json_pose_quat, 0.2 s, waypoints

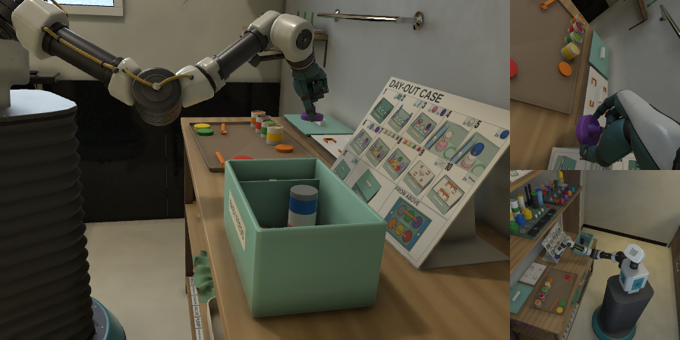R 581 -532 949, 21 -27 -94, 80 60 0, 32, tips 16 14 124, 15 76 125, 7 45 63, -10 43 56, -22 42 51. Base. Camera -288 -1213 1186, 66 67 -34, 72 -69 4
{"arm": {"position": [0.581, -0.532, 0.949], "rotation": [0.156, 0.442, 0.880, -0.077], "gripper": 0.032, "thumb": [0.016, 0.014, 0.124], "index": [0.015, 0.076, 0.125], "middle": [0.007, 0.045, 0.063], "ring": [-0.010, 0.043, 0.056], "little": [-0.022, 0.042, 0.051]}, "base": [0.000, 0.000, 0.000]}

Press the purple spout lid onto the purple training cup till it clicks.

{"arm": {"position": [0.582, -0.531, 0.948], "rotation": [0.156, 0.443, 0.879, -0.078], "gripper": 0.016, "thumb": [0.017, 0.031, 0.122], "index": [0.017, 0.059, 0.122], "little": [-0.021, 0.042, 0.051]}}
